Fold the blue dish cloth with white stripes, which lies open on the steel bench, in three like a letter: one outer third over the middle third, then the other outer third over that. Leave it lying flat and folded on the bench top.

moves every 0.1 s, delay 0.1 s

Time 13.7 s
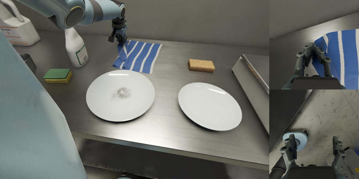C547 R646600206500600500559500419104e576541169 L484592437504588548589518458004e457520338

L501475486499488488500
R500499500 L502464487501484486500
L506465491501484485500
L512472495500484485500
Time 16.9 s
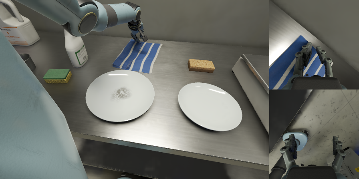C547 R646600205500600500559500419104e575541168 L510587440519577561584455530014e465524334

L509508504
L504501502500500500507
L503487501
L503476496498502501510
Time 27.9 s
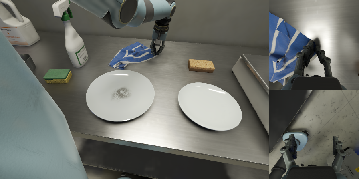C547 R646600206500600500559500419104e575541169 L532594406499598517596506473004e490518332

L495506500
L496506500
hold
L497506500500500501490
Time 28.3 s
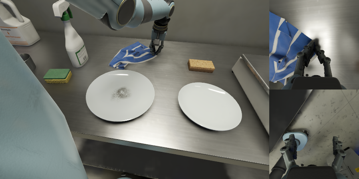C547 R646600206500600500559500419104e575541169 L531593406499598517596506473003e489519332

hold
hold
L498506500500500500500
hold
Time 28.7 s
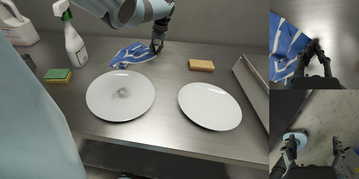C547 R646600206500600500559500419104e575541169 L531593406498599517596506473003e489518332

hold
hold
L496488503505506501500
L494470506509513502500
L491460511511517502500
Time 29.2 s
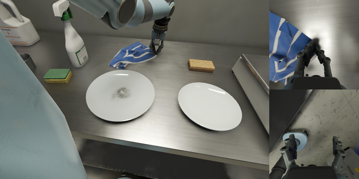C547 R646600206500600500559500419104e575541168 L531592406498598519595507471003e487520331

L489462515511516503500
L486470521511516503500
L483477526512517503500
L479485530512517503500
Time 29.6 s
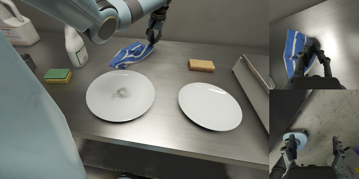C547 R646600206500600500559500419104e575541168 L527578411501594533586516452002e477526330

L478492530511516503500
L478501530511516503500
L479509528512517503500
L480519523512517502500
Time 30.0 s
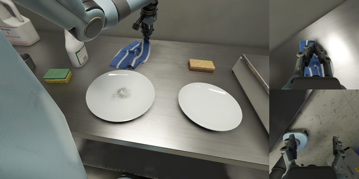C547 R646600206500600500559500419104e575541168 L519575423506588547573528437002e468526332

L482525518512516502500
L486530514511516503500
L492531510511515503500
L497522505507510502500
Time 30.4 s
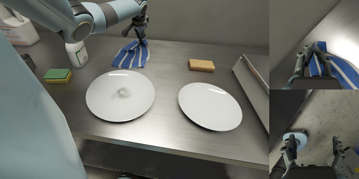C547 R646600206500600500559500419104e576541168 L512584432515580558556541428002e462528331

L499510501
L500501500501501500500
L500500499
hold
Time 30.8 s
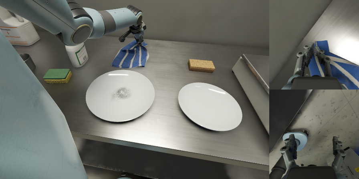C547 R646600206500600500559500419104e575541168 L511589433519577561549547426002e461529330

hold
L500500500500500500512
hold
hold
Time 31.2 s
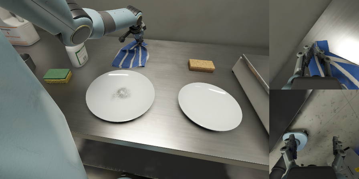C547 R646600206500600500559500419104e575541168 L511590433519577562549547426004e461529330

hold
L498499504
L494497512
L491495518
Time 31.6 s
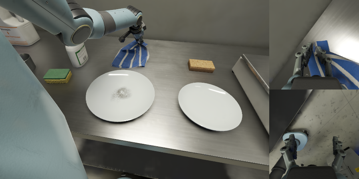C547 R646600206500600500559500419104e575541168 L511590434519577562549547426015e462528330

L491493518
L492495516
L493499514
L494505512
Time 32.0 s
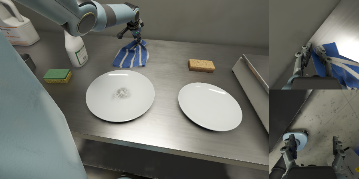C547 R646600206500600500559500419104e575541168 L507588440519577561549547426014e465523335

L496509507
L498502504500500500507
L499487502
L497475498498498500505
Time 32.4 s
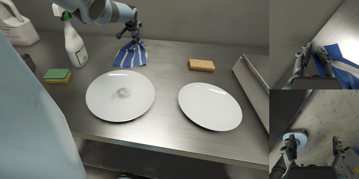C547 R646600205500600500559500419104e575541168 L506590444519577561549547426015e470517338

L494475489494494499500
L491481477491490499497
L488486467488487499500
L486491458487486499500
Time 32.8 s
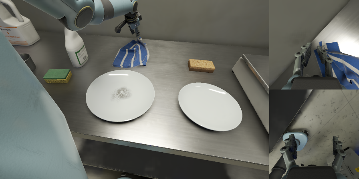C547 R646600206500600500559500419104e575541168 L504581440516580557554542427018e461522336

L484494455486485499500
L484498454485485499496
L484499455485485499500
L485502454485486499500
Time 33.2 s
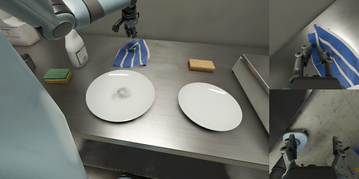C547 R646600206500600500559500419104e575541168 L498578423507589545569528433014e448526332

L484503454485486499500
L484504454485485498500
L483504455485485498500
L483506455485485499500
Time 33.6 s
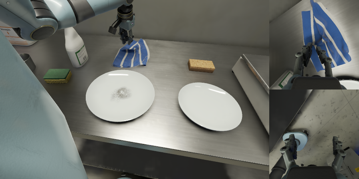C547 R646600206500600500559500419104e575541168 L492579405501596527581515444014e438525330

L482507455485485499500
L482510459486485499500
L481513466487487499500
L481518478490490499500
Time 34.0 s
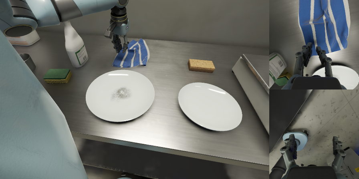C547 R646600206500600500559500419104e575541168 L486582388499600509591504459014e427522329

L481522492
L483524501497498500500
L487520504
L492513502
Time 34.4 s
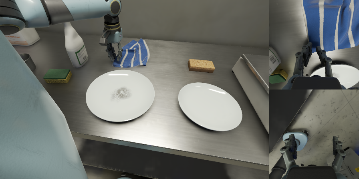C547 R646600206500600500559500419104e575541168 L479590383500600500594500467014e423521327

hold
L498501500500500500497
L499500500500500500509
hold
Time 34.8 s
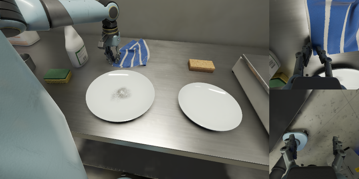C547 R646600206500600500559500419104e575541168 L477594384500600499594500467012e423522326

hold
hold
hold
L502490499500500500518
L505480497500500500536
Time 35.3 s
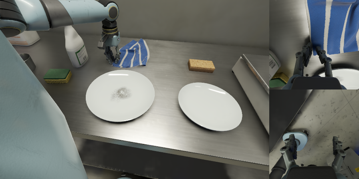C547 R646600206500600500559500419104e575541168 L476594384500600499594500467015e423522326

L511469491
L518465485500500500536
L524464480
L528466478500500500511
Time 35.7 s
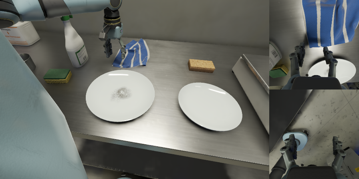C547 R646600206500600500559500419104e575541168 L482582380500600500594500467065e421518329

L531470475
L531473474
L528478477
L522483482
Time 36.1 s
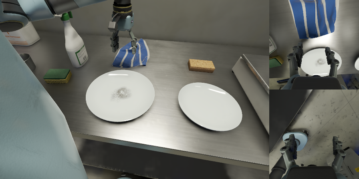C547 R646600206500600500559500419104e575541168 L493570370499600500594501467070e424520329

L513491489
hold
hold
hold
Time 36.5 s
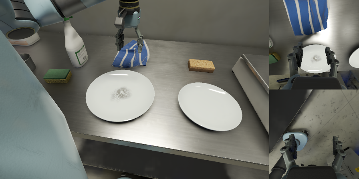C547 R646600206500600500559500419104e575541168 L498567366499600500594501467070e429524328

L500498505500492500497
L499496510500484500493
L498496516500480500500
L497497520500479500497
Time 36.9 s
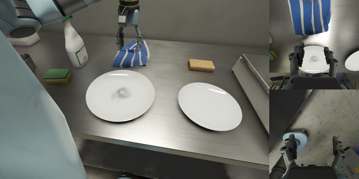C547 R646600206500600500559500419104e575541168 L497566369500600500598500480063e430523329

L497498522500479500500
L498498522501479500496
L498499521501480500500
L497500521501480500497
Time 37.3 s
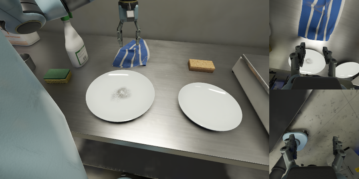C547 R646600206500600500559500419104e575541168 L497565378500600499600500509055e433522331

L497499522500480500500
L497499522501479500496
L498499522501479500500
L497500521501479500497
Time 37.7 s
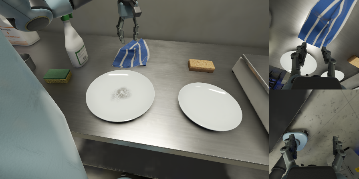C547 R646600206500600500559500419104e575541168 L495565386500600499593500537048e437521333

L497500521500480500500
L497500522501480500500
L498500522501480500500
L498500522501479500500
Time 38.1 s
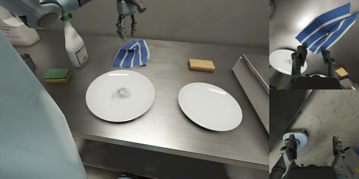C547 R646600206500600500559500419104e575541168 L494565395500600499579500562045e441520336

L497500521500479500500
L497501521501480501500
L498501521501480501500
L498501521501480500500
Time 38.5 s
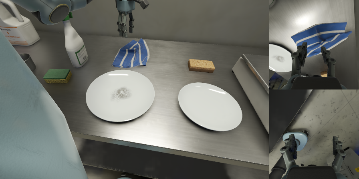C547 R646600206500600500559500419104e575541168 L493566404500600499558501581045e448518338

L498501518501479500500
L498502513501481500500
L499501506501487500500
hold
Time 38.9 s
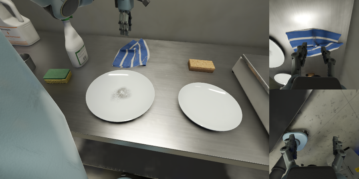C547 R646600206500600500559500419104e575541168 L493566410500600499534500594045e454516341

hold
hold
L500500500
R500505500e500505500 L500505500e502504500
R500513499e500513500 L500513500e502513500
